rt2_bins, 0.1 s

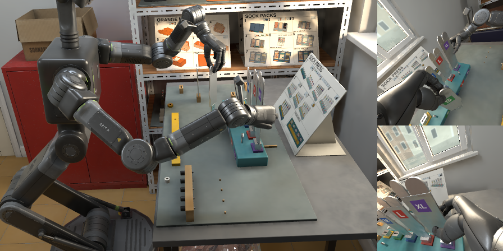R 667 -238 203, 14 83 -54, 99 -16 -1, 26, tips 15 25 124, 24 66 126, 6 66 125, -9 39 60, -22 39 56. L 541 18 282, -7 -13 -99, -80 60 -2, 0, tips 15 -40 124, 23 -54 125, 6 -53 126, -9 -41 60, -20 -39 54. Base. Camera 331 -1367 807, 7 87 -48, 99 -10 -4

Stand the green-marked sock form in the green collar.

0 127 115 129 128 128 128 181 128 128 128 128 128 128 128 128 128 128 127 128 128 127 129 140 133 131 129 129 140 255 128 128 128 128 128 128 128 128 128 128 128 128 128 128 128 128 128 128
